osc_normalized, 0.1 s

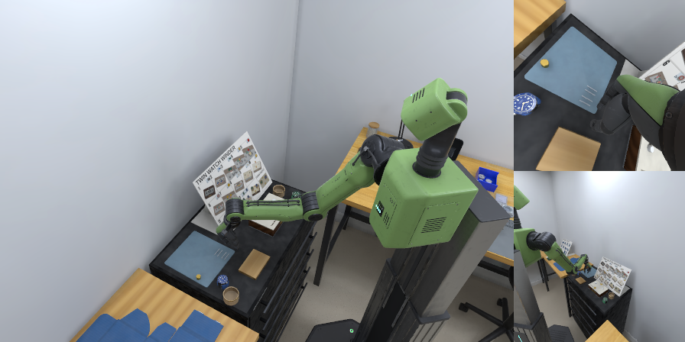R 521 -302 962, -32 21 -92, 62 -69 -38, 14, tips 15 26 124, 15 68 126, 6 43 74, -10 40 66. Base. Camera 614 612 2147, -15 -74 -66, -98 19 2

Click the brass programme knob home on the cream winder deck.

[0.068, 0.041, 0.000, 0.001, -0.035, 0.092, 0.71, 0.000, 0.000, 0.000, 0.000, 0.000, 0.000, 0.000, 0.000, 0.000, 0.000, 0.000, 0.000, 0.000, 0.000, 0.000]
